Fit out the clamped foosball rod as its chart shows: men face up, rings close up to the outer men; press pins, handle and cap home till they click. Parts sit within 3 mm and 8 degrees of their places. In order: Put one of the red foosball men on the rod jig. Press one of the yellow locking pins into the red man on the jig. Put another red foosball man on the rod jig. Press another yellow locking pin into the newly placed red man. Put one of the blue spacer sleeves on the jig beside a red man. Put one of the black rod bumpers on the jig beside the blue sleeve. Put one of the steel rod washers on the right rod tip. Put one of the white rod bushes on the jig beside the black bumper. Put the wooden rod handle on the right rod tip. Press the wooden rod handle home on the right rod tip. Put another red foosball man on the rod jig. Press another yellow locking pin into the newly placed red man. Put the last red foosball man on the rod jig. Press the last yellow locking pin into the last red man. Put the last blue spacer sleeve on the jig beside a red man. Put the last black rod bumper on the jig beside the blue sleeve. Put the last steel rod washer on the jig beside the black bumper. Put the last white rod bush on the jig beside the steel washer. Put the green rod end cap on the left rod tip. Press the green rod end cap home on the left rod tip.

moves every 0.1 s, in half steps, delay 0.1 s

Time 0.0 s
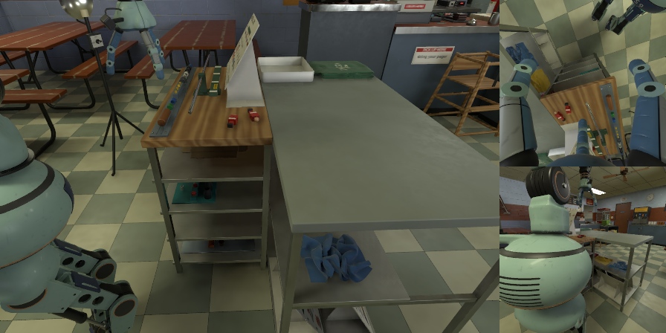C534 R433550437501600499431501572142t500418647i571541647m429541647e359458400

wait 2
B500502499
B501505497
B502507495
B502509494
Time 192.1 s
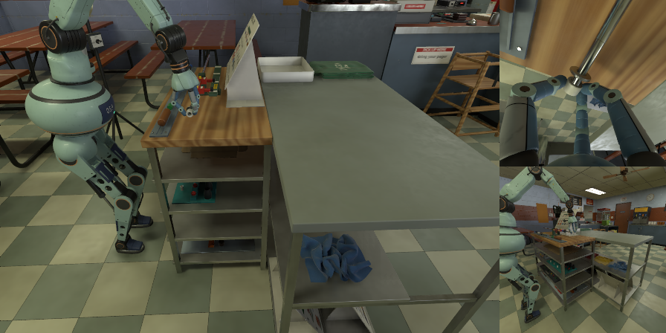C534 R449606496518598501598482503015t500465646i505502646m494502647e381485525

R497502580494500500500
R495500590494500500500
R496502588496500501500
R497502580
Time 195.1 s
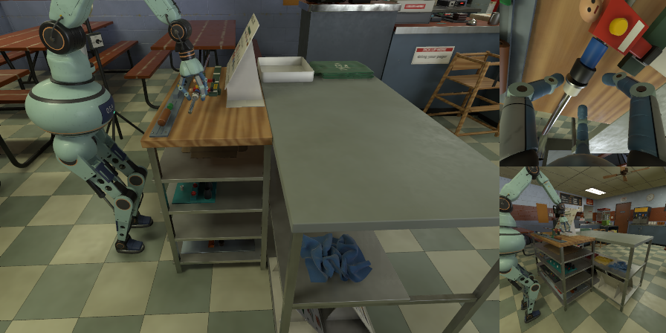C534 R447606536518598496598483505066t500459647i536521647m465520647e379479545

R500496489506500502500
R501492479510500502500
R505494474507500498500
R509498476503500499500
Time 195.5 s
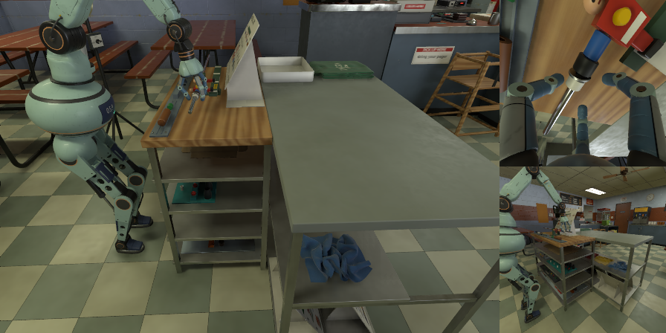C534 R447605533517598500598483504066t500459647i536521647m465520647e378479543

R512500485
R514500497
R508500507
R502500518
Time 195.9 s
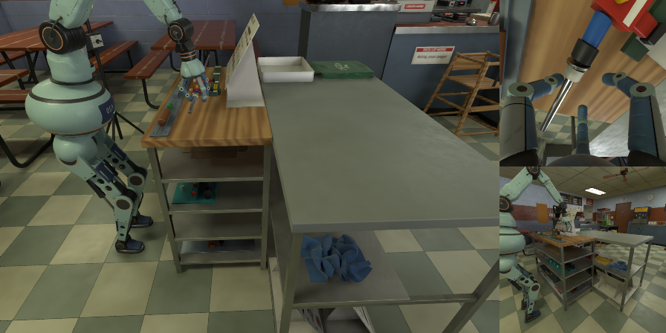C534 R450605531517599501598483504066t500459647i536521647m465520647e380480542

R500500523
R501500522
R500500513
hold
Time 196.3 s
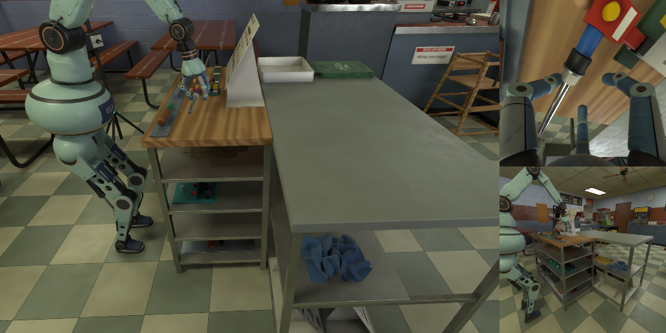C534 R450605535517598500598483504066t500458647i536521647m465520647e379479544

hold
R499500496
R500498487
R497490486
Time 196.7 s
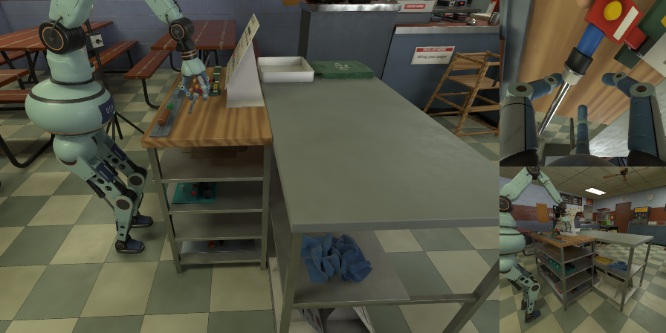C534 R450605534517598501598483504066t500459647i536521647m465520647e379479543

R494476487
R495458492
R492450497t500505500i496497500m505498500
R468472488501500504500
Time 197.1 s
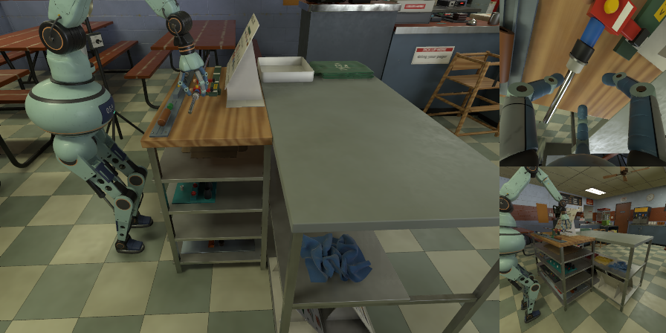C534 R448597532518598501598482504064t500460647i535520647m465520647e374475543

R440500476501500509500i496497500
R430522470500500511500t500503499i495498499m504497499
R428536470498500512500t500501500i499500500m501499500
R430544470498500512500i499500500
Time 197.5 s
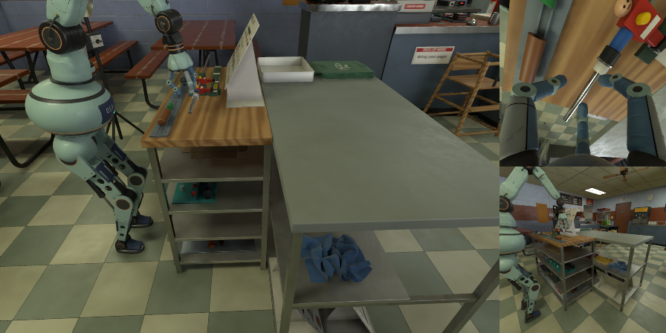C534 R436599527512599501599488504054t500465646i531518646m470517646e371473541

R431544473500500513500
R435542474500500511500
R442540477498500510500
R456532482499500508500
